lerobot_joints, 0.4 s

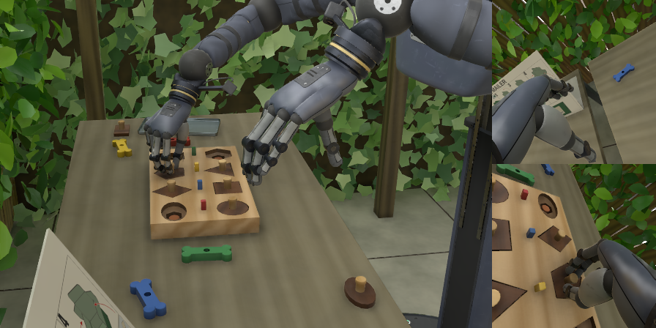R joints 57 53 -75 93 65 -39 6, 586 -227 51, 6 1 -100, 81 58 5, 15, tips 15 32 124, 24 61 125, 6 62 125, -10 41 59, -22 41 53. L joints 80 64 -69 104 68 -72 36, 581 310 271, 0 0 -100, -100 9 0, 96, tips 15 12 123, 21 -106 124, 4 -106 125, -13 -107 122, -28 -104 102. Torso joints 721. Base. Camera 933 959 594, -37 -84 -40, -92 40 1
{"right_j1.pos": 56.8, "right_j2.pos": 53.2, "right_j3.pos": -75.4, "right_j4.pos": 92.6, "right_j5.pos": 64.6, "right_j6.pos": -38.6, "right_j7.pos": 6.1, "right_grip.pos": 16, "right_thumb_x.pos": 15.1, "right_thumb_y.pos": 31.7, "right_thumb_z.pos": 123.8, "right_index_x.pos": 23.8, "right_index_y.pos": 61.4, "right_index_z.pos": 125.0, "right_middle_x.pos": 5.6, "right_middle_y.pos": 62.3, "right_middle_z.pos": 125.2, "right_ring_x.pos": -9.7, "right_ring_y.pos": 40.7, "right_ring_z.pos": 58.8, "right_little_x.pos": -22.2, "right_little_y.pos": 40.7, "right_little_z.pos": 53.0, "left_j1.pos": 80.0, "left_j2.pos": 63.5, "left_j3.pos": -69.2, "left_j4.pos": 104.2, "left_j5.pos": 67.6, "left_j6.pos": -72.1, "left_j7.pos": 35.7, "left_grip.pos": 100, "left_thumb_x.pos": 15.1, "left_thumb_y.pos": 12.0, "left_thumb_z.pos": 123.1, "left_index_x.pos": 21.1, "left_index_y.pos": -105.7, "left_index_z.pos": 124.2, "left_middle_x.pos": 4.0, "left_middle_y.pos": -106.2, "left_middle_z.pos": 125.3, "left_ring_x.pos": -12.5, "left_ring_y.pos": -106.9, "left_ring_z.pos": 121.6, "left_little_x.pos": -28.1, "left_little_y.pos": -104.4, "left_little_z.pos": 102.2, "t1.pos": 720.7, "forward.pos": 0.0, "left.pos": 0.0, "turn_left.pos": 0.0}

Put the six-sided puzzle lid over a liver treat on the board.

{"right_j1.pos": 58.3, "right_j2.pos": 59.6, "right_j3.pos": -74.3, "right_j4.pos": 99.1, "right_j5.pos": 72.3, "right_j6.pos": -40.5, "right_j7.pos": -1.6, "right_grip.pos": 29, "right_thumb_x.pos": 15.1, "right_thumb_y.pos": 25.7, "right_thumb_z.pos": 123.8, "right_index_x.pos": 23.8, "right_index_y.pos": 68.6, "right_index_z.pos": 125.0, "right_middle_x.pos": 6.6, "right_middle_y.pos": 68.5, "right_middle_z.pos": 125.2, "right_ring_x.pos": -9.7, "right_ring_y.pos": 40.5, "right_ring_z.pos": 64.5, "right_little_x.pos": -21.5, "right_little_y.pos": 39.7, "right_little_z.pos": 58.0, "left_j1.pos": 80.0, "left_j2.pos": 63.6, "left_j3.pos": -69.1, "left_j4.pos": 104.4, "left_j5.pos": 67.5, "left_j6.pos": -72.1, "left_j7.pos": 35.8, "left_grip.pos": 100, "left_thumb_x.pos": 15.1, "left_thumb_y.pos": 12.0, "left_thumb_z.pos": 123.1, "left_index_x.pos": 21.1, "left_index_y.pos": -105.7, "left_index_z.pos": 124.2, "left_middle_x.pos": 4.0, "left_middle_y.pos": -106.2, "left_middle_z.pos": 125.3, "left_ring_x.pos": -12.5, "left_ring_y.pos": -106.9, "left_ring_z.pos": 121.6, "left_little_x.pos": -28.1, "left_little_y.pos": -104.4, "left_little_z.pos": 102.2, "t1.pos": 720.7, "forward.pos": -0.1, "left.pos": 0.0, "turn_left.pos": 0.0}
